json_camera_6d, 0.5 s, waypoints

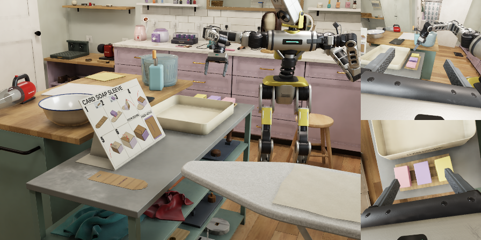R 199 -269 2450, -19 97 -13, -91 -13 39, 101. L 694 -424 2279, -95 -3 30, 30 -15 94, 110. Base. Camera 702, 0 -95 -32
{"right": {"position": [0.199, -0.269, 2.450], "rotation": [-0.361, -0.190, -0.913, -0.913, -0.129, 0.388], "gripper": 0.101}, "left": {"position": [0.694, -0.424, 2.279], "rotation": [-0.017, -0.989, -0.147, 0.301, -0.145, 0.943], "gripper": 0.110}, "base": [0.000, 0.000, 0.000]}

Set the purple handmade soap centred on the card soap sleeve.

{"right": {"position": [0.197, -0.156, 2.474], "rotation": [-0.363, -0.190, -0.912, -0.912, -0.130, 0.390], "gripper": 0.084}, "left": {"position": [0.694, -0.424, 2.279], "rotation": [-0.017, -0.989, -0.147, 0.301, -0.145, 0.943], "gripper": 0.110}, "base": [0.000, 0.000, 0.000]}
